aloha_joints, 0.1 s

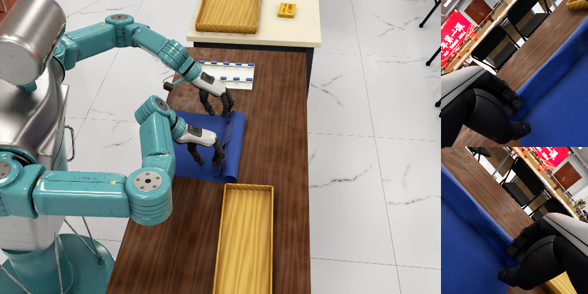R joints 105 13 -92 109 -137 98 -81, 560 0 43, 14 -3 -99, 99 -10 14, 21, tips 15 29 125, 21 65 125, 4 65 125. L joints 87 56 -68 117 50 -65 44, 604 206 42, 14 -3 -99, -94 31 -14, 21, tips 15 -29 124, 21 -65 125, 4 -65 126. Torso joints 129. Base. Camera 536 -952 991, 5 73 -69, 100 -8 -2
[1.514, 0.978, -1.195, 2.035, 0.881, -1.128, 0.772, 0.21, 0.015, -0.029, 0.124, 0.021, -0.065, 0.125, 0.004, -0.065, 0.126, 1.840, 0.226, -1.602, 1.900, -2.394, 1.705, -1.416, 0.22, 0.015, 0.029, 0.125, 0.021, 0.065, 0.125, 0.004, 0.065, 0.125, 0.129, 0.000, 0.000, 0.000]

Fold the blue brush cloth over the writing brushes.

[1.519, 1.045, -1.184, 2.138, 0.921, -1.175, 0.799, 0.33, 0.015, -0.023, 0.124, 0.021, -0.070, 0.125, 0.004, -0.070, 0.125, 1.886, 0.199, -1.618, 1.969, -2.313, 1.751, -1.330, 0.34, 0.015, 0.023, 0.125, 0.021, 0.071, 0.125, 0.004, 0.070, 0.125, 0.130, 0.000, 0.000, 0.000]
